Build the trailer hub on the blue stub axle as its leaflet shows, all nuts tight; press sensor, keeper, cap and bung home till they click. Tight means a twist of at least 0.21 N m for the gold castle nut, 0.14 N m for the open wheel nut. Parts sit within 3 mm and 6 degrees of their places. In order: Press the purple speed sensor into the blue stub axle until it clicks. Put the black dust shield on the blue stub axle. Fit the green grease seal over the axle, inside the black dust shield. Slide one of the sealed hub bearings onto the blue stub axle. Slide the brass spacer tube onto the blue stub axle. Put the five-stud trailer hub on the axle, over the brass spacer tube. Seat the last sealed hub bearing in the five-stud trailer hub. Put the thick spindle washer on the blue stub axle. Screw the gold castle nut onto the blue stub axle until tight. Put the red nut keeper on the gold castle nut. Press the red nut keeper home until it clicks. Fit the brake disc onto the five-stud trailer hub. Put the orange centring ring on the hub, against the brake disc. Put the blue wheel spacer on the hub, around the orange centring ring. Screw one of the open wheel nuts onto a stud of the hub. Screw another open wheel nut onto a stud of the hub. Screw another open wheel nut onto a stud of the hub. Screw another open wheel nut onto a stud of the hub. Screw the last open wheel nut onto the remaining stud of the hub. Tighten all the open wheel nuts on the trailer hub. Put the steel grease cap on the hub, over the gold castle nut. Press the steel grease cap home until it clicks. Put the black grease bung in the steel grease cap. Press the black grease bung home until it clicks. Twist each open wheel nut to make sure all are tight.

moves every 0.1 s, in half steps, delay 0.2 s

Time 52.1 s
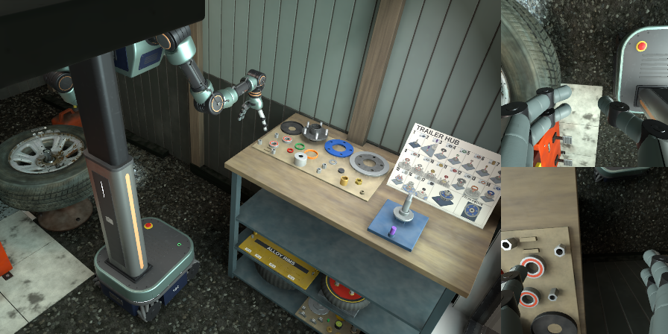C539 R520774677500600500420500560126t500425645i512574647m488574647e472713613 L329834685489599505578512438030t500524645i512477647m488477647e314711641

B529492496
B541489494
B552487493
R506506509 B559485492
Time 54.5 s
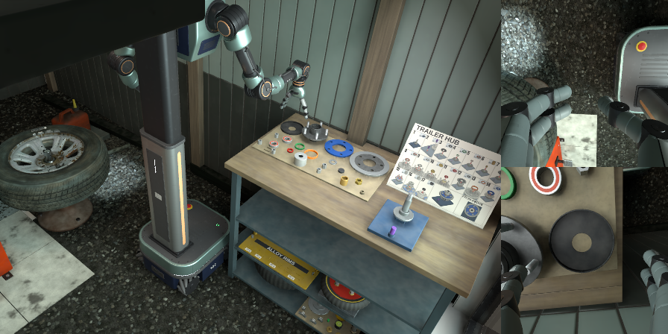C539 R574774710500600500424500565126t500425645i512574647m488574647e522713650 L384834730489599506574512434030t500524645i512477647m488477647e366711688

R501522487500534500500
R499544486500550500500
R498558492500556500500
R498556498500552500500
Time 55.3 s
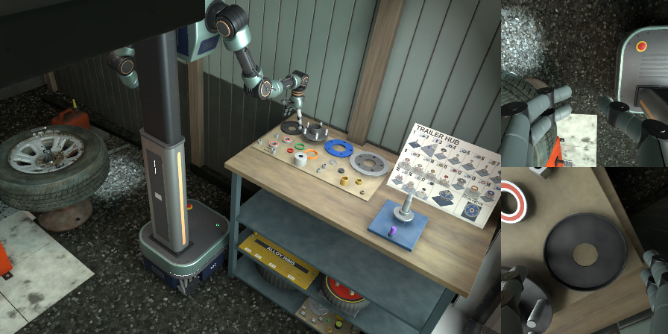C539 R574788709500600500463500593126t500425645i512574647m488574647e521713651 L384834730489599506574512434030t500524645i512477647m488477647e366711688

hold
hold
R500518498
R500538498
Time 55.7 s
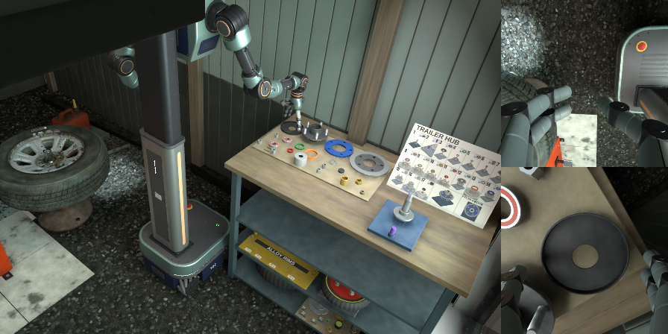C539 R574789709500600500466500594126t500425645i512574647m488574647e521713652 L384834730489599506574512434030t500524645i512477647m488477647e366711688

R500544498
R500536498
R500520498502500500500
hold
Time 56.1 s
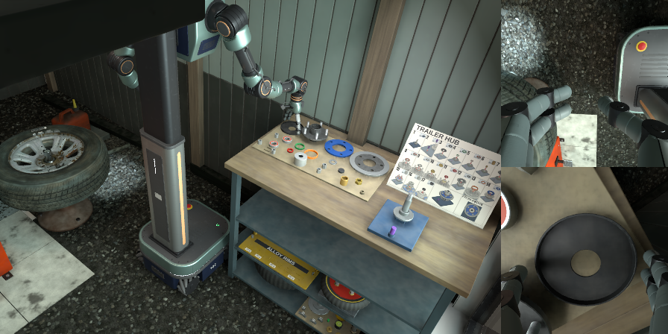C539 R574795708500600500465500594126t500425645i512574647m488574647e522712654 L384834730489599506574512434030t500524645i512477647m488477647e366711688

hold
hold
R500500498t500505501i500496500m500496500
R500496498t500513500i500488500m500488500
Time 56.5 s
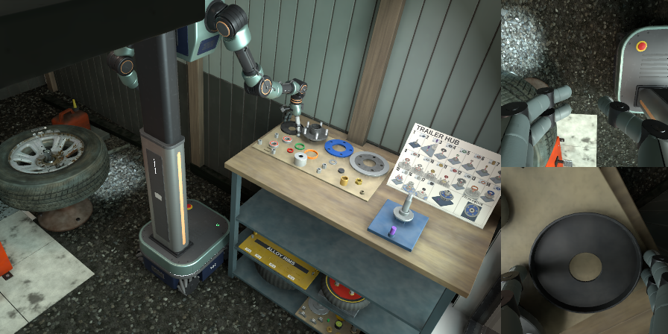C539 R574798709500600501465500594126t500425645i512574647m488574647e522712654 L384834730490599506574512434030t500524645i512477647m488477647e366711688

R499494496i500488500m500488500
Rt500511500
R500496498t500504503i500498502m500497502
Rt500512505i500492504m500492504
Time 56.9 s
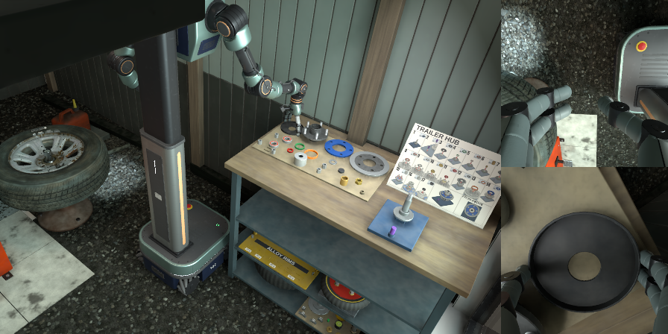C539 R574797708500600500465500594119t500431645i512567646m488567646e522712654 L384834730489599506574512434030t500524645i512477647m488477647e366711688

R498494500500500500500t500518505i500486504m500486504
hold
Rt500518503i500486502m500485502
hold
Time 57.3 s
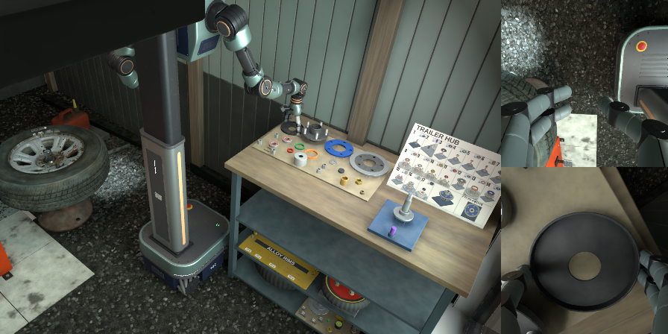C539 R574797708500600500465500594118t500432646i512567647m488567647e522712654 L384834730489599506574512434030t500524645i512477647m488477647e366711688

R500498498
hold
R500492498
R500466498
R500432498
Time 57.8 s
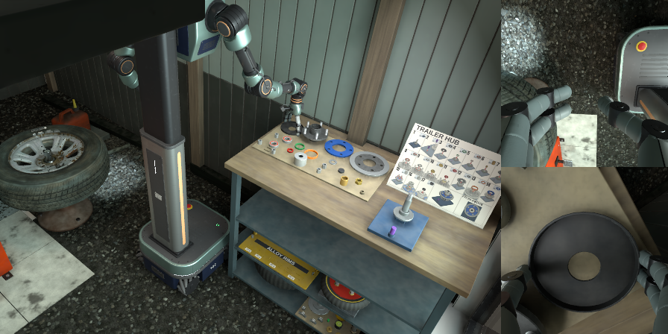C539 R574797709500600500465500594118t500432646i512566647m488567647e522712654 L384834730489599506574512434030t500524645i512477647m488477647e366711688

R500404498
R501390494
R518394478500504500500
R538406459500506500500
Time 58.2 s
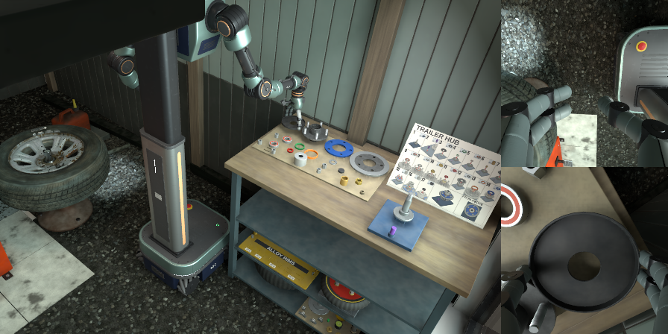C539 R574785708500600500465500594118t500432646i512566647m488567647e521713650 L384834730489599506574512434030t500524645i512477647m488477647e366711688

R557424441500510500500
R567436430500512502500
R570442426500512502500
R568442426500512500500
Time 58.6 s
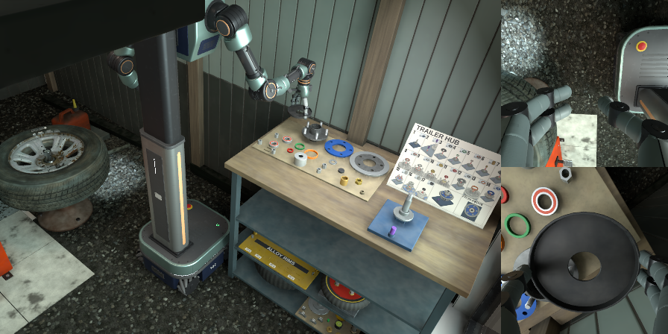C539 R581766701501600501469500595118t500432646i512566647m488567647e529711641 L384834730490599506574512434030t500524645i512477647m488477647e366711688

R566442426500512500500
R566442426498512500500
R566442428498512500500
R566442428500512498500
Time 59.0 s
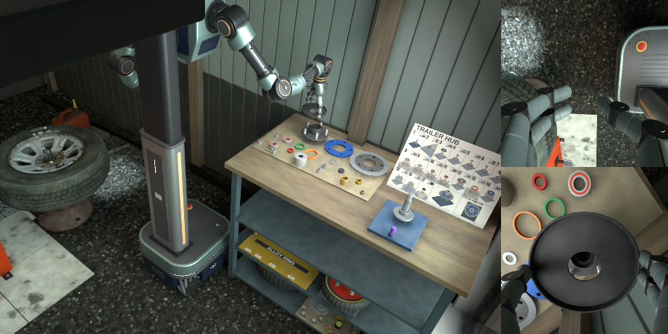C539 R596755686500600501478499598118t500432646i512566647m488567647e542702627 L384834730489599506574512434030t500524645i512477647m488477647e366711688

R566442428500512498500
R566440426500512500500
R566440426500510500500
R564442429500510498500
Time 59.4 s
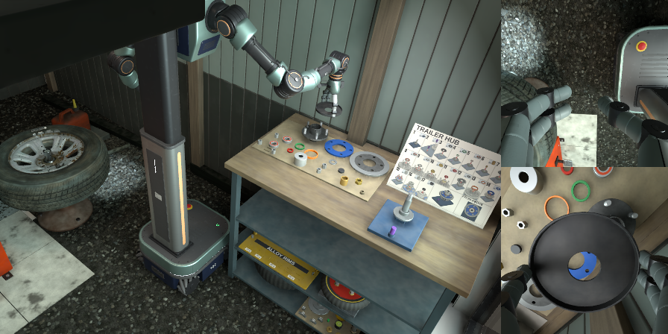C539 R610744670500600500487500599118t500432646i512566647m488567647e551690617 L384834730489599506574512434030t500524645i512477647m488477647e366711688

R566440426500512498500
R562442429500512500500
R552450440500510500500
R539460455500508498500
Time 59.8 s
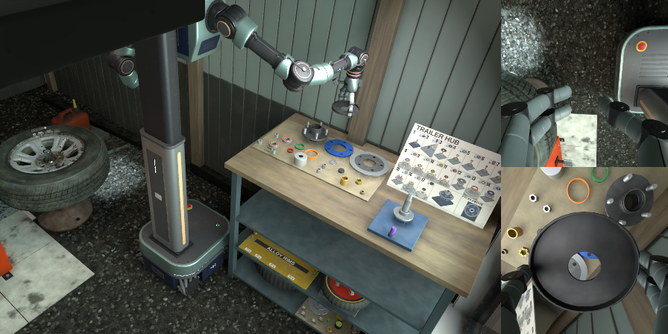C539 R625732655500600500495500600118t500432646i512566647m488567647e558678612 L384834730489599506574512434030t500524645i512477647m488477647e366711688

R519476475
hold
hold
hold
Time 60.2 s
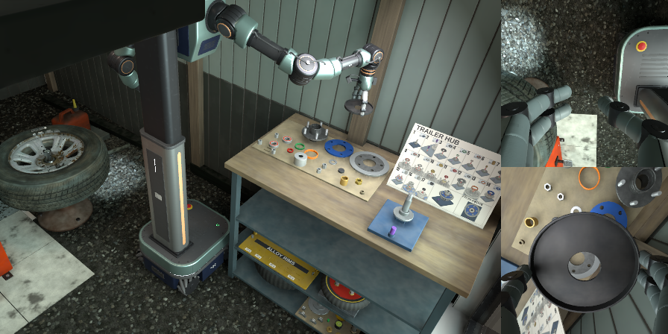C539 R634724645500600501501499600118t500432646i512566647m488567647e561672613 L384834730489599506574512434030t500524645i512477647m488477647e366711688

hold
hold
R496494501
hold
hold
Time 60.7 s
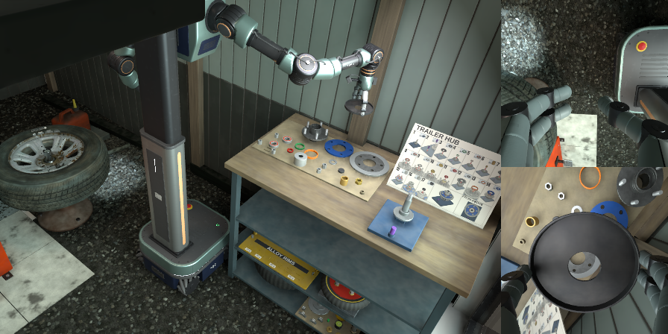C539 R634724645500600500501500600118t500432646i512566647m488567647e561672613 L384834730489599506574512434030t500524645i512477647m488477647e366711688

hold
B497501499
B489504497
R493494497500500500500 B478509494
R489490494 B466513491
B455517489
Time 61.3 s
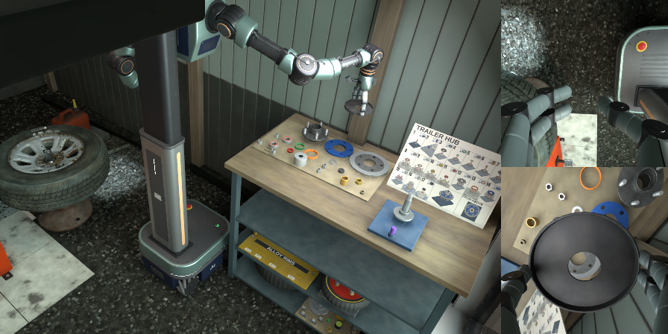C539 R633725644500600500501500600118t500432646i512566647m488567647e559672611 L383834730489599506574512433030t500524645i512477647m488477647e364711687

B447520487
B441523485
B439524484
B439524484
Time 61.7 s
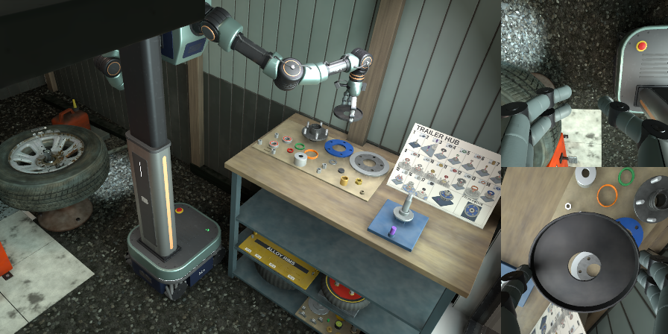C539 R616724628500600500504500600118t500432646i512566647m488567647e542672597 L369834721489599506572512431030t500524645i512477647m488477647e349711679

B440524484
B447521486
B453518488
B462515490
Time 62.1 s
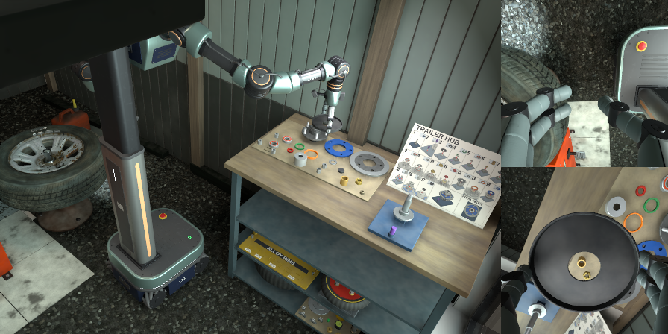C539 R590724604500600500509500600118t500432646i512566647m488567647e515672579 L348834710490599507568512428030t500524645i512477647m488477647e327711669

B471511492
B484506496
B494501499
B501494501
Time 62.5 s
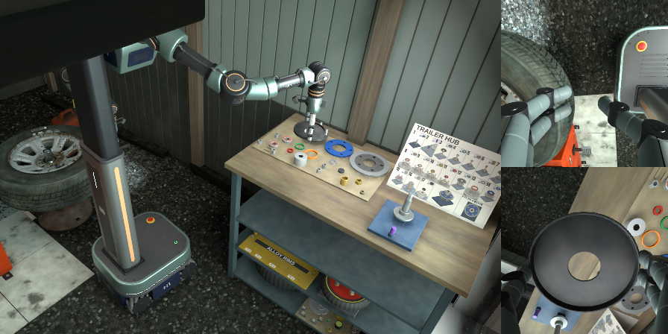C539 R572724590501600501512499599118t500432646i512566647m488567647e497672567 L334834703491599508566512426030t500524645i512477647m488477647e312711663

B503485502
B503475503
B503466504
B504458505
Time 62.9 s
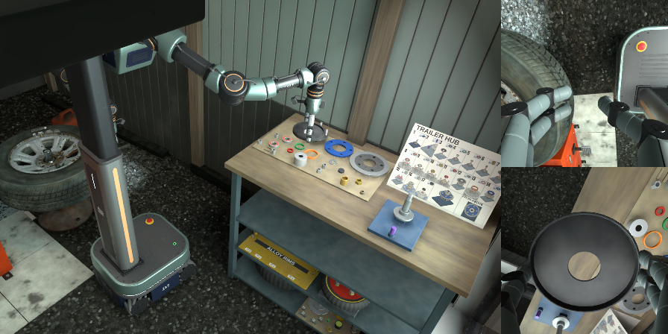C539 R573724589501600500512500599118t500432646i512566647m488567647e498672565 L335834701490599507566512426030t500524645i512477647m488477647e312711661

Rm500485503 B505452506
B506445507
B507439508
B508435508
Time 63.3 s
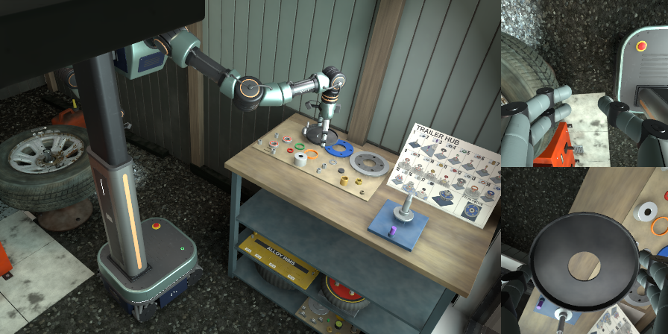C539 R587724581500600500510500599118t500432646i512566647m488567647e512672556 L347834690490599507567512427030t500524645i512477647m488477647e325711650

B509431509
B509430509
B508429509
B508429509
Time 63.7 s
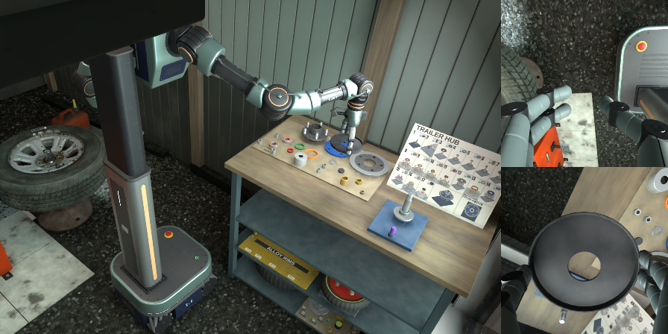C539 R611724570500600500508500600118t500432646i512566647m488567647e536672543 L368834673490599507569512428030t500524645i512477647m488477647e347711632

B508429509
B508433509
B508437508
B507440508
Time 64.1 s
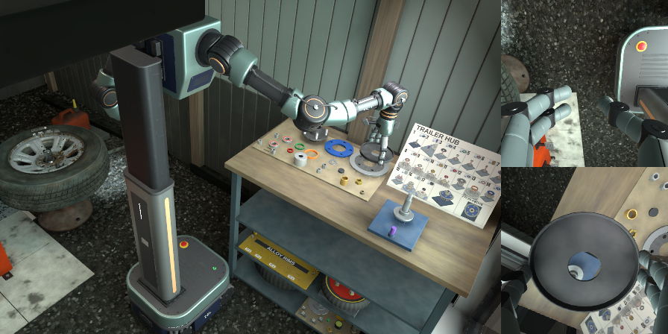C539 R637724558500600500505500600118t500432646i512566647m488567647e562672530 L391834655490599507571512430030t500524645i512477647m488477647e371711613

B506447507
B505452506
B505461504
B504468504
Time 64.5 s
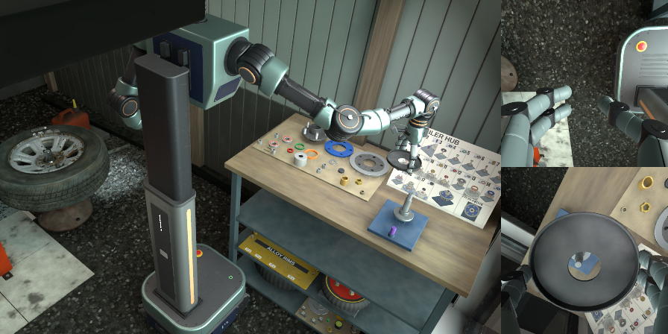C539 R659724549500600500503500600118t500432646i512566647m488567647e585672518 L411834640489599506572512432030t500524645i512477647m488477647e392711598

B503476503
B501486502
hold
hold
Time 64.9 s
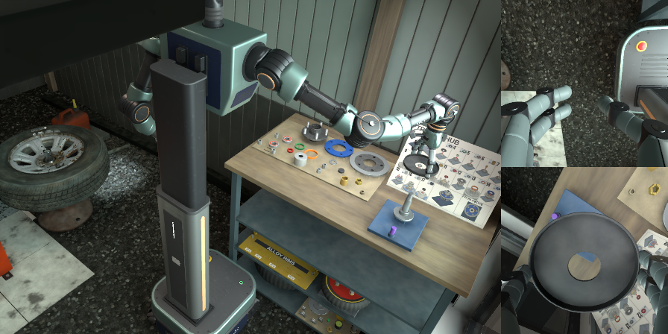C539 R672725543500600500502500600118t500432646i512566647m488567647e598672512 L422834632489599506573512433030t500524645i512477647m488477647e403711590

hold
hold
hold
hold
